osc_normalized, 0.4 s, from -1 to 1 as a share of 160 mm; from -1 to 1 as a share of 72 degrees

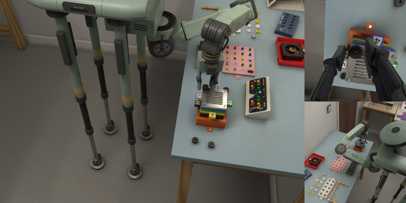R 449 -232 132, 0 0 -100, 97 24 0, 34. Base. Camera 443 -1081 1025, -15 63 -77, 98 22 0

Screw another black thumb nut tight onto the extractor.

[0.023, -0.066, 0.186, -0.001, 0.000, 0.097, 0.43, 0.000, 0.000, 0.000]
